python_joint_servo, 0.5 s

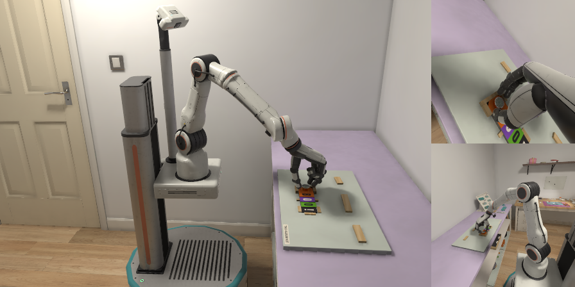R joints 39 13 108 28 60 -108, 549 -235 59, 0 -1 -100, 90 44 -1, 38, tips 22 38 176, 34 96 178, 9 98 177, -14 57 93, -30 56 84. Torso joints 352. Base. Camera 324 -1571 770, -9 92 -37, 100 8 -3
arm.servo_j([0.686, 0.221, 1.888, 0.492, 1.039, -1.886])
arm.gripper.move(0.038)
arm.move_thumb(0.022, 0.038, 0.176)
arm.move_index(0.034, 0.096, 0.178)
arm.move_middle(0.009, 0.098, 0.177)
arm.move_ring(-0.014, 0.057, 0.093)
arm.move_little(-0.030, 0.056, 0.084)
torso.move(0.352)
base.move(0.000, 0.000, 0.000)

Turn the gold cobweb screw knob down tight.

arm.servo_j([0.686, 0.228, 1.891, 0.501, 1.031, -1.893])
arm.gripper.move(0.044)
arm.move_thumb(0.022, 0.034, 0.177)
arm.move_index(0.034, 0.098, 0.178)
